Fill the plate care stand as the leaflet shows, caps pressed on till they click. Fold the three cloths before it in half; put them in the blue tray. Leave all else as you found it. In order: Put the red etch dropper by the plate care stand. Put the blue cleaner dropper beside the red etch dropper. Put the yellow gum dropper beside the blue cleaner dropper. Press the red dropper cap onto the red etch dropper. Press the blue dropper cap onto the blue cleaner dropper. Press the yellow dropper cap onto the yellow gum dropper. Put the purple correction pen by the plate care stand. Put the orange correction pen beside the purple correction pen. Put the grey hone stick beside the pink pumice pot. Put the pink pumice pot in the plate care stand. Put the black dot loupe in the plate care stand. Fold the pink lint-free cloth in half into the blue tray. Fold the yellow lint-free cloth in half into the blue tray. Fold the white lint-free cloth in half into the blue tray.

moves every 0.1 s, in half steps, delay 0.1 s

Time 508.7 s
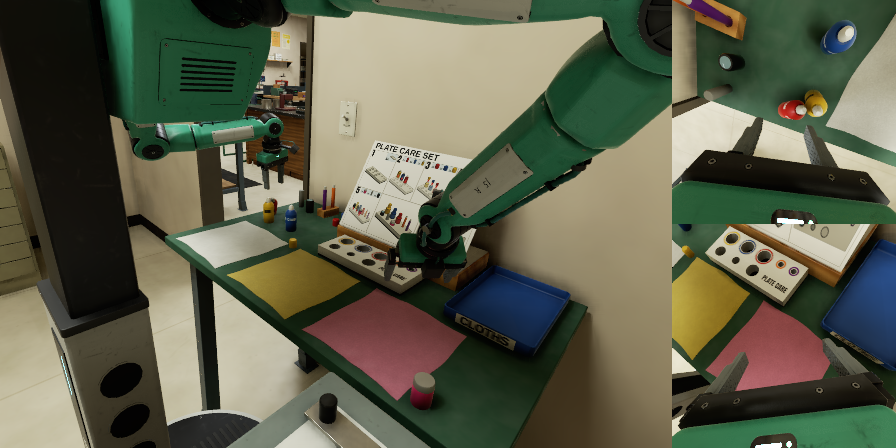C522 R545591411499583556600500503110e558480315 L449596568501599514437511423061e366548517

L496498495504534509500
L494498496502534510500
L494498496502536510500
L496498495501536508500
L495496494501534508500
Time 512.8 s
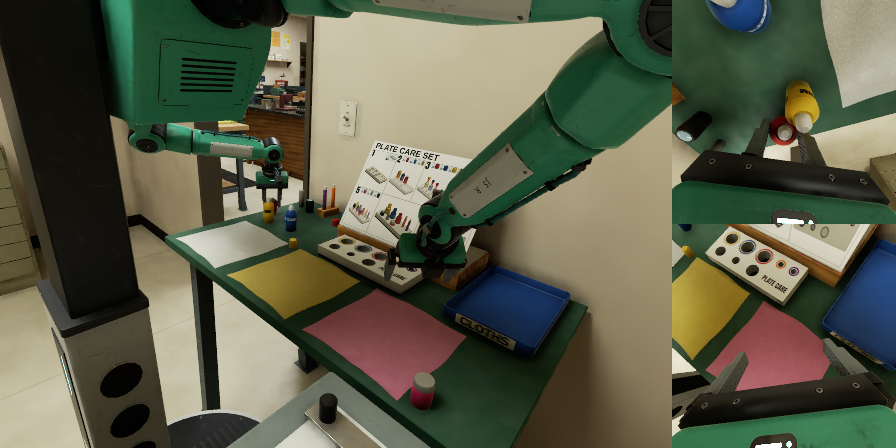C522 R545591411499583556600500503110e558480315 L447615566495598520403500477037e364545521

L498498501500500500497
hold
L498498501500500500497
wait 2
L499498498
Le499484518
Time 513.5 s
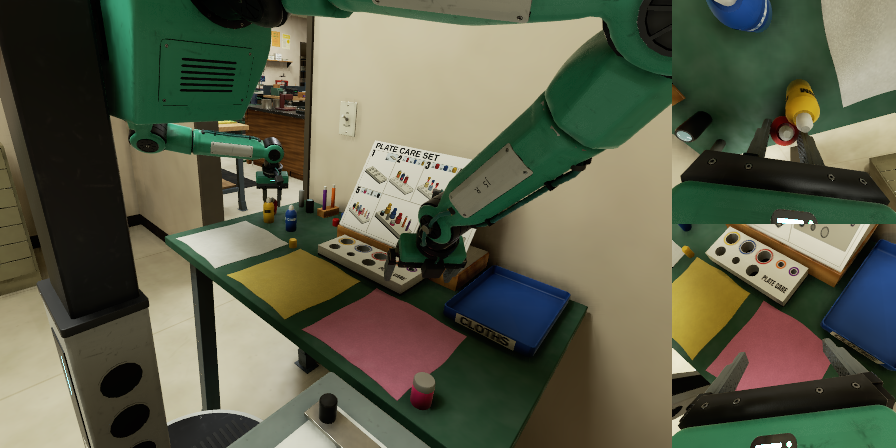C522 R545591411499583556600500503110e558480315 L447615566495598520403500477037e365545521

Le496466539
Le495456548
Le497454547
Le501454546
Le504456542
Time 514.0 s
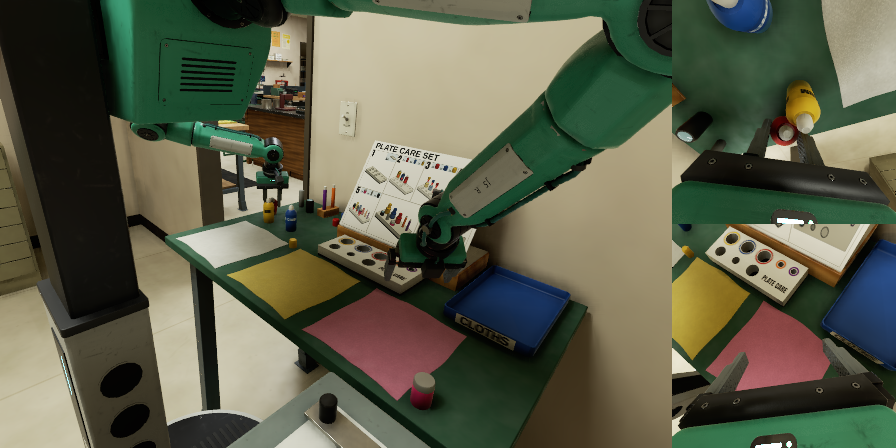C522 R545591411499583556600500503110e558480315 L447615566495598520403500477037e363534532

Le507456541
L499500498e510456537
Le514456535
L496490502e509462529
L496472506e499474518
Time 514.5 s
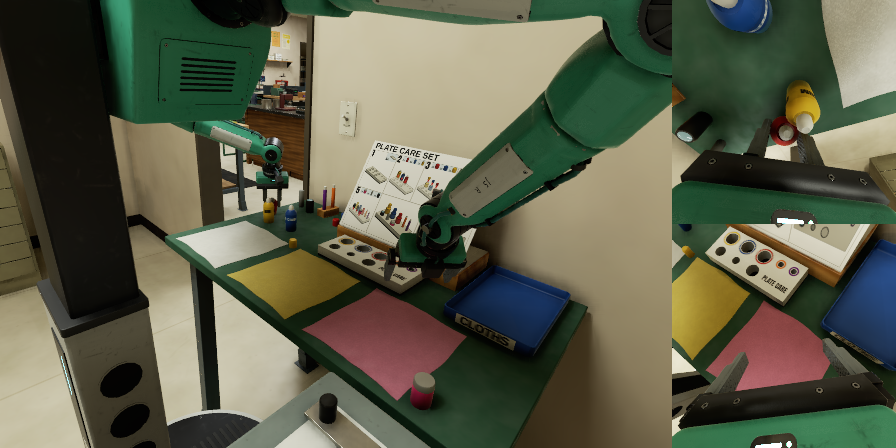C522 R545591411499583556600500503110e558480315 L447615566495598520403500477037e365522542

L497448508499498498500
L496428506498492496500
L499414498498484495500
L502404490499474492500
L512414477498468490500
